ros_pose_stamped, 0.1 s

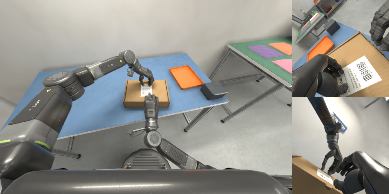R 410 -11 921, 87 1 -49, 49 1 87, 17, tips 15 31 124, 21 62 125, 4 63 125, -12 63 122, -27 66 109. L 551 -3 905, 0 0 -100, -7 100 0, 25, tips 15 -27 124, 21 -68 125, 4 -67 125, -12 -67 121, -27 -69 110. Base. Head 0 52. Camera 81 0 1391, 60 0 -80, 0 -100 0
right_pose: {position: {x: 0.4104, y: -0.0108, z: 0.9206}, orientation: {x: 0.606, y: 0.614, z: 0.358, w: 0.356}}
right_gripper: {position: 0.0169}
right_thumb: {thumb_x: 0.0147, thumb_y: 0.0305, thumb_z: 0.1245}
right_index: {index_x: 0.0212, index_y: 0.0622, index_z: 0.1255}
right_middle: {middle_x: 0.0042, middle_y: 0.0627, middle_z: 0.1250}
right_ring: {ring_x: -0.0121, ring_y: 0.0631, ring_z: 0.1216}
right_little: {little_x: -0.0274, little_y: 0.0656, little_z: 0.1095}
left_pose: {position: {x: 0.5510, y: -0.0031, z: 0.9052}, orientation: {x: 0.033, y: -0.999, z: -0.001, w: 0.001}}
left_gripper: {position: 0.0249}
left_thumb: {thumb_x: 0.0151, thumb_y: -0.0274, thumb_z: 0.1245}
left_index: {index_x: 0.0207, index_y: -0.0676, index_z: 0.1253}
left_middle: {middle_x: 0.0039, middle_y: -0.0671, middle_z: 0.1254}
left_ring: {ring_x: -0.0122, ring_y: -0.0674, ring_z: 0.1213}
left_little: {little_x: -0.0273, little_y: -0.0692, little_z: 0.1095}
base: {forward: 0.0000, left: 0.0000, turn_left: 0.000}
head: {pan: -0.001, tilt: 0.901}

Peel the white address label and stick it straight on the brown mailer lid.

right_pose: {position: {x: 0.4012, y: -0.0115, z: 0.9196}, orientation: {x: 0.606, y: 0.614, z: 0.359, w: 0.357}}
right_thumb: {thumb_x: 0.0149, thumb_y: 0.0314, thumb_z: 0.1240}
right_index: {index_x: 0.0212, index_y: 0.0619, index_z: 0.1255}
right_middle: {middle_x: 0.0043, middle_y: 0.0623, middle_z: 0.1251}
right_ring: {ring_x: -0.0121, ring_y: 0.0632, ring_z: 0.1216}
right_little: {little_x: -0.0275, little_y: 0.0658, little_z: 0.1095}
left_pose: {position: {x: 0.5549, y: -0.0028, z: 0.9061}, orientation: {x: 0.034, y: -0.999, z: -0.001, w: 0.001}}
left_gripper: {position: 0.0252}
left_thumb: {thumb_x: 0.0149, thumb_y: -0.0265, thumb_z: 0.1239}
left_index: {index_x: 0.0207, index_y: -0.0671, index_z: 0.1252}
left_middle: {middle_x: 0.0039, middle_y: -0.0672, middle_z: 0.1257}
left_ring: {ring_x: -0.0122, ring_y: -0.0673, ring_z: 0.1213}
left_little: {little_x: -0.0273, little_y: -0.0690, little_z: 0.1095}
base: {forward: -0.0001, left: 0.0002, turn_left: 0.000}
